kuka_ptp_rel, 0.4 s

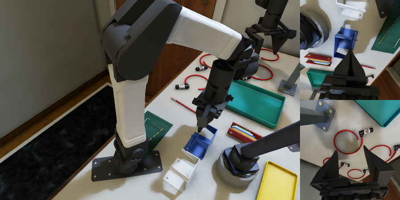R joints 1 28 71 84 91 0, 398 -297 915, -6 -1 -100, -2 100 -1, 75. L joints 72 2 114 67 88 27, 102 79 875, -6 4 -100, 71 71 -1, 0. Camera -213 281 1331, 70 -12 -70, -15 -99 1

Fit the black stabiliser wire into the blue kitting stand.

L: PTP_REL {A1 0.00, A2 0.00, A3 0.15, A4 -0.11, A5 0.00, A6 0.00}
L: GRIP(14.3)
